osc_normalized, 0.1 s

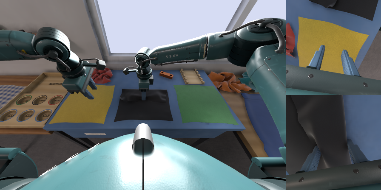R 466 -4 817, 1 0 -100, 100 0 1, 63. L 387 219 909, 17 1 -99, -99 1 -17, 40. Base. Head 0 49. Camera 107 0 1210, 66 0 -75, 0 -100 0

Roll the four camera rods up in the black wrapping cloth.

[0.000, 0.000, 0.000, 0.000, 0.000, 0.000, -0.07, 0.000, 0.000, 0.000, 0.000, 0.000, 0.000, 0.27, 0.000, 0.000, 0.000, 0.000, 0.000]
